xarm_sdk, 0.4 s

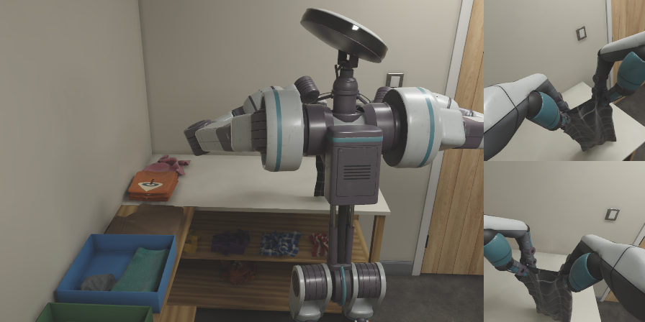R 580 -189 1171, 26 42 -87, 95 -29 14, 0, tips 20 47 154, 30 63 155, 6 60 154. L 605 -87 1170, 7 -24 -97, -95 28 -13, 0, tips 22 -48 154, 30 -66 156, 5 -60 153. Base. Camera -1195 363 1815, 91 -5 -41, -6 -100 0
right.set_servo_cartesian([580.3, -188.6, 1170.9, 170.7, -27.9, 77.6])
right.set_gripper_position(0)
right.move_thumb(20.4, 46.8, 154.1)
right.move_index(29.9, 63.1, 155.1)
right.move_middle(6.3, 59.5, 153.9)
left.set_servo_cartesian([605.2, -86.8, 1169.6, -172.1, -12.1, -108.3])
left.set_gripper_position(0)
left.move_thumb(21.6, -48.2, 153.9)
left.move_index(30.5, -66.1, 155.9)
left.move_middle(5.3, -59.6, 152.5)
base.move(0.0, 0.0, 0.0)

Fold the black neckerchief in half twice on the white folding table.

right.set_servo_cartesian([535.9, -156.5, 1143.2, 175.3, -28.0, 80.7])
right.move_thumb(25.8, 82.9, 138.3)
right.move_index(27.7, 38.8, 144.3)
right.move_middle(6.8, 50.4, 149.1)
left.set_servo_cartesian([551.9, -52.5, 1140.1, -176.2, -11.7, -102.4])
left.move_thumb(25.7, -84.0, 138.0)
left.move_index(28.3, -39.8, 144.4)
left.move_middle(6.4, -52.6, 148.8)
base.move(0.2, 0.0, 0.0)
